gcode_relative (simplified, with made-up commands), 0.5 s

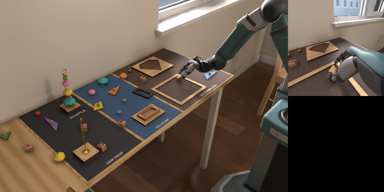R 40 -590 40, 46 -51 -72, -74 -67 0, 26, tips 15 19 124, 16 75 125, 6 44 74. Base. Camera 1087 173 784, -58 -58 -57, -71 70 1

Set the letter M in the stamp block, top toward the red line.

G91 G1 X-0.6 Y-1.6 Z-14.6 A0.0 B-0.1 C-0.2 S15.5
M100 (thumb) 0.2 5.6 0.1
M100 (index) 0.1 -6.2 0.0
